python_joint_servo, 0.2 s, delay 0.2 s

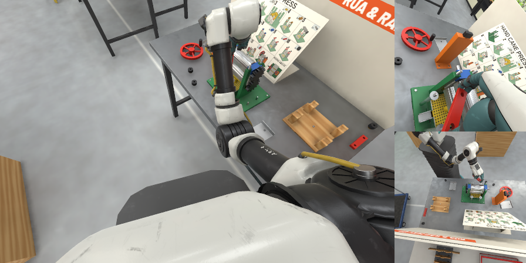R joints 38 -1 99 -18 -102 15, 557 -278 208, -3 -4 -100, 91 -42 -1, 82, tips 15 0 126, 23 97 126, 6 97 126, -10 43 56, -22 41 51. Torso joints 356. Base. Camera 70 -19 638, 44 -12 -89, -25 -97 1
arm.servo_j([0.664, -0.011, 1.731, -0.309, -1.773, 0.267])
arm.gripper.move(0.082)
arm.move_thumb(0.015, 0.000, 0.126)
arm.move_index(0.023, 0.097, 0.126)
arm.move_middle(0.006, 0.097, 0.126)
arm.move_ring(-0.010, 0.043, 0.056)
arm.move_little(-0.022, 0.041, 0.051)
torso.move(0.356)
base.move(0.000, 0.000, 0.000)

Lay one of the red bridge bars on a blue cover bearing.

arm.servo_j([0.930, -0.037, 1.278, -0.583, -1.745, 0.658])
arm.gripper.move(0.067)
arm.move_thumb(0.017, 0.047, 0.121)
arm.move_index(0.022, 0.071, 0.127)
arm.move_middle(0.006, 0.076, 0.124)
arm.move_ring(-0.011, 0.043, 0.056)
arm.move_little(-0.022, 0.042, 0.052)
